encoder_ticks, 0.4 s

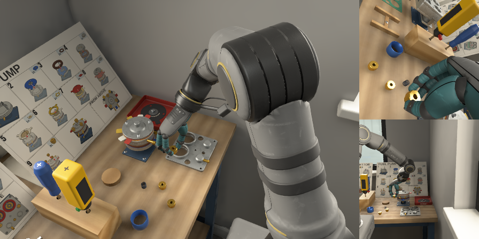R joints 20 23 -32 109 49 74 -132, 362 -188 112, -1 0 -100, 55 84 0, 11, tips 13 28 104, 20 52 105, 5 52 105. Torso joints 573. Base. Camera 143 204 638, 33 -64 -69, -90 -43 -3
2272,2304,1681,3293,2604,2887,546,11,13,28,104,20,52,105,5,52,105,573,0,0,2048

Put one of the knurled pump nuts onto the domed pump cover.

2359,2562,1750,2827,2589,3126,552,0,14,43,99,19,44,103,5,45,102,573,0,0,2048
